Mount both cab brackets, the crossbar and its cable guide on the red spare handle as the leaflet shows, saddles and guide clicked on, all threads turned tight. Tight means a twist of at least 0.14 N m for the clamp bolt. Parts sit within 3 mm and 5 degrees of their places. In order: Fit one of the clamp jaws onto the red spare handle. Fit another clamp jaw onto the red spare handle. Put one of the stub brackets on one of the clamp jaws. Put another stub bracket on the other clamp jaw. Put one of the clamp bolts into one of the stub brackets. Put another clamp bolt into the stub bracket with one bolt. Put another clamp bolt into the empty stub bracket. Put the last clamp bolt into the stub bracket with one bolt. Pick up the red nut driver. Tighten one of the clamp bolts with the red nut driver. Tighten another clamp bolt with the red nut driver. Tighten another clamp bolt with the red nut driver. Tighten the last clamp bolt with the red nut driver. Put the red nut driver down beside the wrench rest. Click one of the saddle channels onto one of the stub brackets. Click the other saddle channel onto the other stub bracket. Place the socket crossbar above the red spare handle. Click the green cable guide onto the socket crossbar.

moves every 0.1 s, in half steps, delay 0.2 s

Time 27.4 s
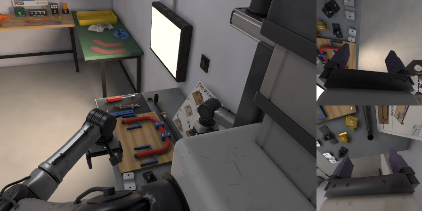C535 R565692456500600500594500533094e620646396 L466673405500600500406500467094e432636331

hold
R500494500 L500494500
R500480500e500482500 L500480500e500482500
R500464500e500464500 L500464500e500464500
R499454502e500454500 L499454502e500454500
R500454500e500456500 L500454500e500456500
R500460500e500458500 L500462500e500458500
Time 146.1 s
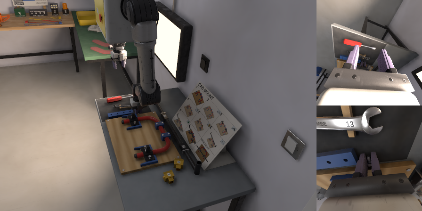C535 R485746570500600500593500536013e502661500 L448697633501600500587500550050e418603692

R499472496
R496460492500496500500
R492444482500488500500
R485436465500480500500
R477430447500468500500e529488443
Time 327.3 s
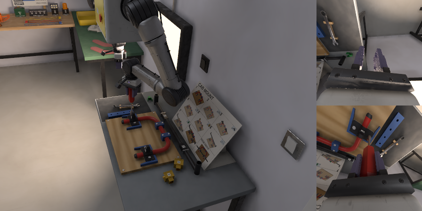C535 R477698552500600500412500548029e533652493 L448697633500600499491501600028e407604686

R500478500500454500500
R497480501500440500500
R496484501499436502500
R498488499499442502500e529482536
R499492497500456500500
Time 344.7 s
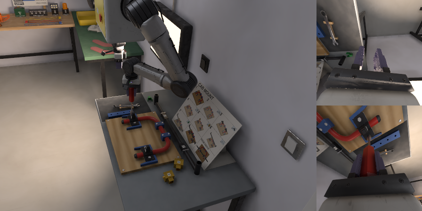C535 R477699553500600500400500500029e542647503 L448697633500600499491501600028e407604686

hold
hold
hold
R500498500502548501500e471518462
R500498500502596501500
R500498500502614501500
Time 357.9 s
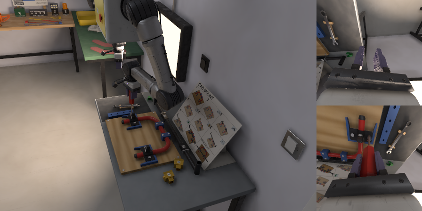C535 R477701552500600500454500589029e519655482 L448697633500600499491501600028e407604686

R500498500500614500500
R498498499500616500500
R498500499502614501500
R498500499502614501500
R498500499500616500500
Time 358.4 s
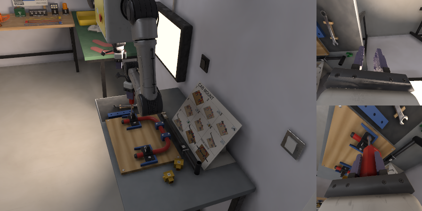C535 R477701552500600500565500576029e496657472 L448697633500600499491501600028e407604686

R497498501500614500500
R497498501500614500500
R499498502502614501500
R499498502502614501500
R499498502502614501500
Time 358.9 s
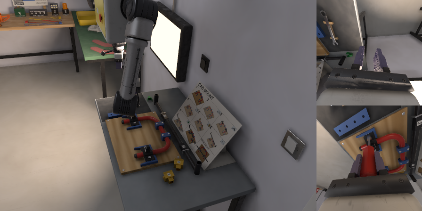C535 R476702551501600500599499490029e469653470 L448697633500600499491501600028e407604686

R501498504500614500500
R501500504500606500500
R501500503502566501500
R500498500502524501500
hold
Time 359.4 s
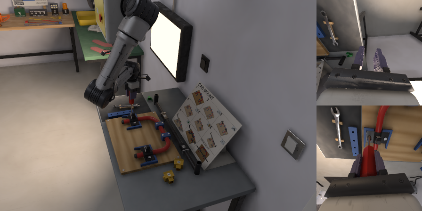C535 R476702552500600499542499409029e445645477 L448697633500600499491501600028e407604686

hold
hold
hold
R499488502
R499476502500498500500
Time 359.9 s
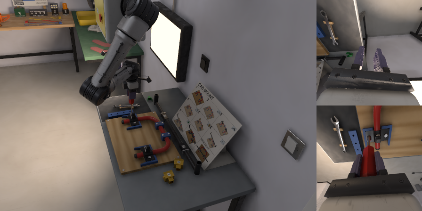C535 R476701552500600500540500409029e445645477 L448697633500600499491501600028e407604686

R500482500502488501500e512504491
R501494498500474500500e527512484
R503500499501440498500
R500500500500406500500
R503500497500390500500
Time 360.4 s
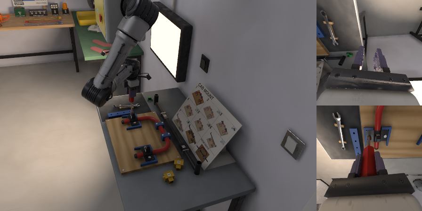C535 R476698552500600500568500426029e451648474 L448697633500600499491501600028e407604686

R503500497500388500500
R503500499500388500500
R503500499500388500500
R503500499500388500500
R502500501500388500500e605514511
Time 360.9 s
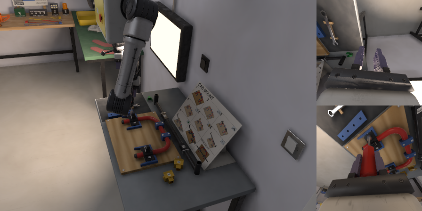C535 R477698552500600501599499511029e477655470 L448697633500600499491501600028e407604686

R501500503500388500500
R503500503500386500500
R502500501497388501500
R502498501498388499500
R501498503500388500500
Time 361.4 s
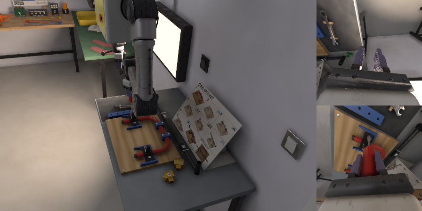C535 R477698552500600500539500592029e503657474 L448697633500600499491501600028e407604686

R499500504501388503500
R499500504499388502500
R499498504500388500500
R499498504500388500500
R499500502500390500500
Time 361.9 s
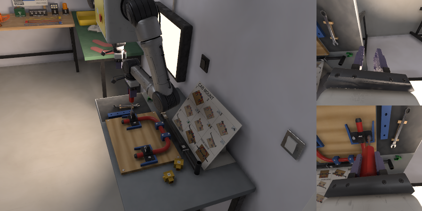C535 R477698552500600500439500579029e526654487 L448697633500600499491501600028e407604686

R497500501500388500500
R497498501499396502500
R499498502499434502500e532482540
hold
hold
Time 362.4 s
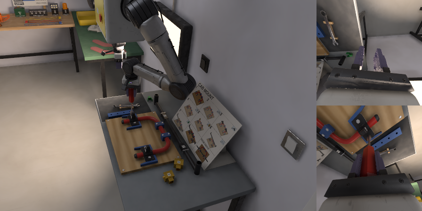C535 R477698552500600500400500500029e541648502 L448697633500600500491500600028e407604686

hold
R499512502
R499522502
R499516502
hold
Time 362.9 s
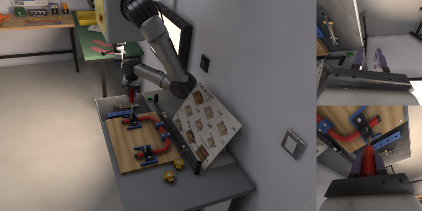C535 R477701553500600500400500500029e541648502 L448697633500600499491501600028e407604686

R499500502
hold
R499500502502508501500
R499498502502546501500
R502498501502590501500
R500500500502612501500
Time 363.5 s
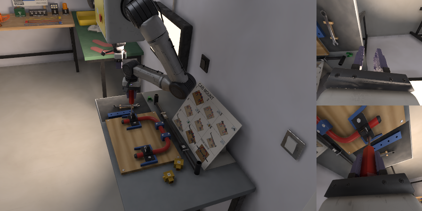C535 R477702553500600499401500514029e538649500 L448697633500600499491501600028e407604686

R500500500502616501500
R500500500502614501500
R500500500502614501500
R498500499502614501500
R498500499502614501500
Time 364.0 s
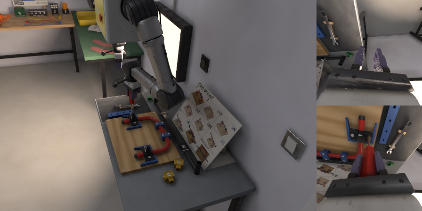C535 R477702552500600500454500589029e520655483 L448697633500600499491501600028e407604686

R498498499502616501500
R498498499502614501500
R498498499502614501500
R498500499501614503500
R497500501501616503500
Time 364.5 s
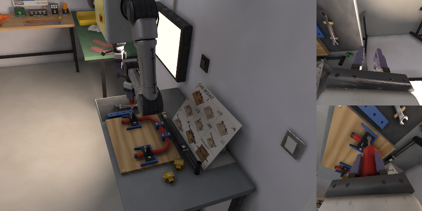C535 R477702552501600500565500576029e496657472 L448697633500600499491501600028e407604686

R497500501500614500500
R497498501500614500500
R497498501502614501500
R499498502502614501500
R499498504502616501500
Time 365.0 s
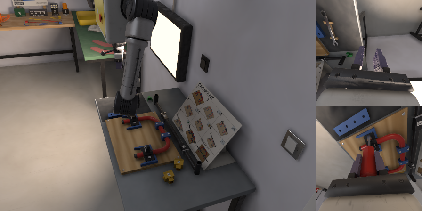C535 R476702551500600500600500490029e470653470 L448697633500600499491501600028e407604686

R501498504499616502500
R501498504500606500500
R499500502502566501500
R500500500502524501500
hold
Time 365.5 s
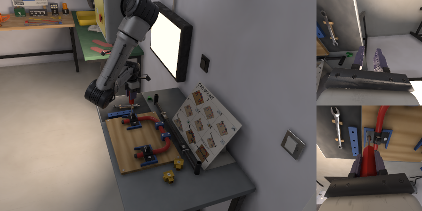C535 R476702552500600499542499409029e446646477 L448697633500600499491501600028e407604686

R499498502
hold
hold
R499486502
R499476502
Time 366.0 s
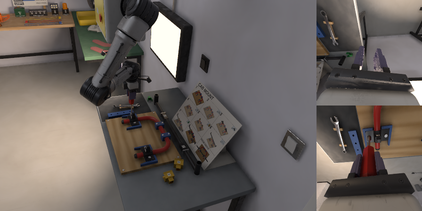C535 R476702552500600500541500409029e445646477 L448697633500600499491501600028e407604686

R500482500502490501500
R501494498500474500500
R501500498501438498500
R500500500500406500500
R503500497500390500500
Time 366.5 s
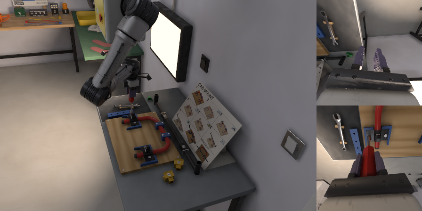C535 R476698552500600500554500416029e450647474 L448697633500600499491501600028e407604686

R503500499500388500500e606532479
R503500499500388500500
R503500499500388500500
R502500501500386500500
R502500501500386500500
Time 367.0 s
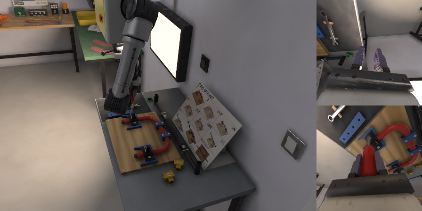C535 R477698552500600501599500511029e477655470 L448697633500600499491501600028e407604686

R504500501500388500500
R502500501500390500500
R501500503500390500500
R501500503500388500500
R501500503500388500500
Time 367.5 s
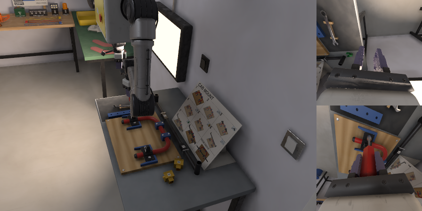C535 R477699552500600501539499592029e502657474 L448697633500600499491501600028e407604686

R501498503500388500500
R499498504500388500500
R499500504500388500500
R497500503500388500500
R499498502500388500500
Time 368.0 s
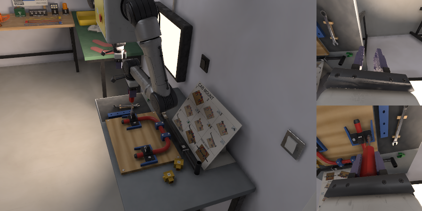C535 R477699552500600501439500579029e525654486 L448697633500600499491501600028e407604686

R497498503499388502500
R497498501497396501500
R499498502500436500500
R499498502500478500500
hold
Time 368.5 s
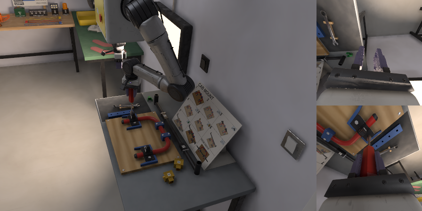C535 R477699553500600500400500504029e541648503 L448697633500600500491500600028e407604686

R499500502500500500500
R500502500
R500512500
R500520500
R500516500
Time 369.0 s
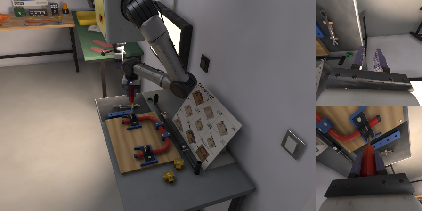C535 R477699553500600500400500500029e541648503 L448697633500600499491501600028e407604686

hold
hold
hold
R499498502502548501500
R500498500502598501500e442528432
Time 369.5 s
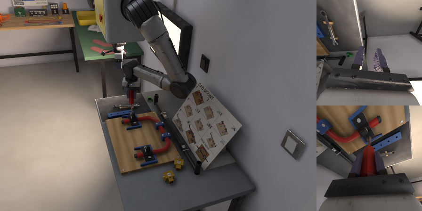C535 R477702553500600500400500504029e541648503 L448697633500600499491501600028e407604686

R500500500502616501500
R500500500502618501500
R500500500502618501500
R500500500502618501500
R500500500502618501500
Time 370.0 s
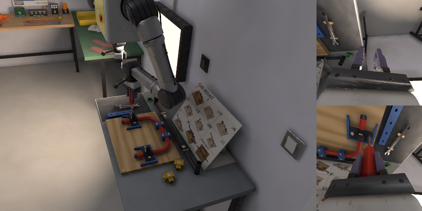C535 R477702552501600500456500590029e523655485 L448697633500600499491501600028e407604686

R500500500502618501500
R498498499502616501500
R498498499502616501500
R498498499502616501500
R498500499501618503500
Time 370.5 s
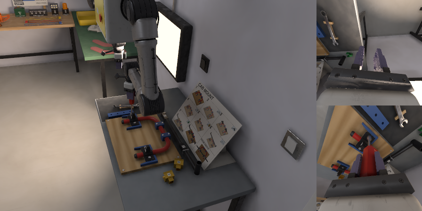C535 R477702552501600500551500586029e500657473 L448697633500600499491501600028e407604686

R497500501501618503500
R497500501500616500500
R497498501500616500500
R499498502502618501500
R499498502502618501500
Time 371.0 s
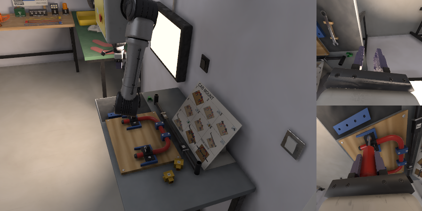C535 R476702551501600500599499483029e473654470 L448697633500600499491501600028e407604686

R499498504502608501500
R501498503502570501500
R501498503502528501500
hold
hold
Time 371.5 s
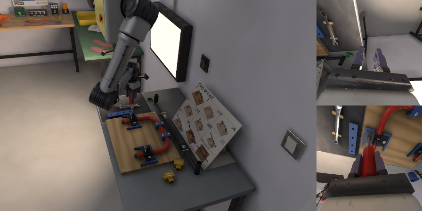C535 R476702552500600500571500430029e455649473 L448697633500600499491501600028e407604686

R499498502500494500500
R499496502500486500500
R500488500502488501500
R500480500
R499480502503496499500
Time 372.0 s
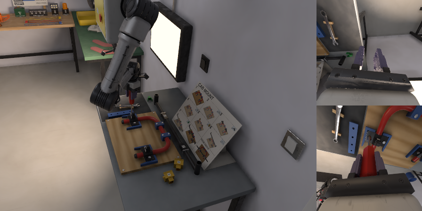C535 R476701552500600500575500434029e456650473 L448697633500600499491501600028e407604686

R497484503503494499500
R492486504508482503500
R487486506517468506500
R479488510526450503500
R474492512535436502500 L501500496500502500500
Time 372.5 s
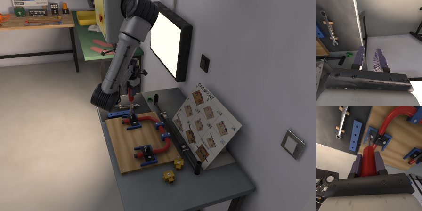C535 R474696553497600509586507449029e459650470 L448697633500600499491501600028e407604686

R471494515541428498500 L501500485494510498500
R469496514545426493500 L502500467488522493500
R467496515548428490500 L501502439479542488500
R469494514550430484500 L502502413472560483500
R469494514552432479500 L504502395467570473500
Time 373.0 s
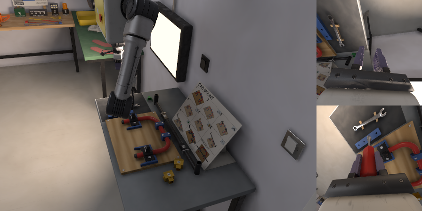C535 R466695557485590542598508517029e477649457 L448698623505599487514512598028e407606685

R469494514552434474500 L504500384466576466500e510538484
R472494513550444474500 L503500382466578458500
R477494511544454473500 L507500383468574452500
R481496506534468478500 L502500390473566452500
R488498504522480487500 L501498404477556453500
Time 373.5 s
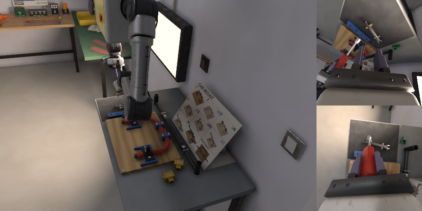C535 R458693560475570567575470559029e494648453 L450698593518586452578517560028e409617679

R495498502511490493500 L502498430481542463500
L501498456490526475500
L499500480496512488500
L498500493
hold
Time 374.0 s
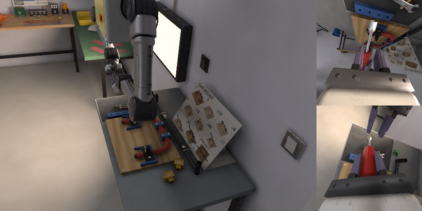C535 R457693561474566570570463561029e497648452 L450697579523575437594500535028e412625675

hold
hold
L501504496
L503510491
L504518482502498501500
L506524479
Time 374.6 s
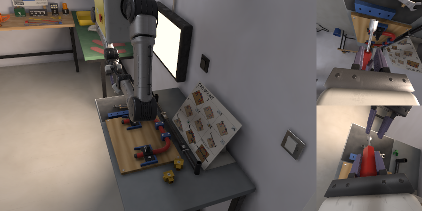C535 R457693561474566570570463561029e497648452 L451698579523575437594501535028e413626674

L509526476
L510526478
L506520483
L502512488
L501506496
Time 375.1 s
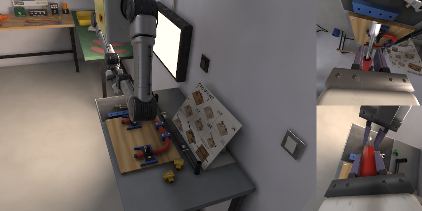C535 R458693561474566570570463561029e497648452 L453704573523575438593500536028e413633668

hold
R500500500
L500500500501500498472
hold
hold
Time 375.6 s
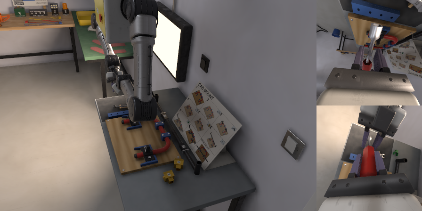C535 R457693561474566570570463561029e497648452 L453706572523575438593500536028e413633667

hold
hold
hold
hold
hold
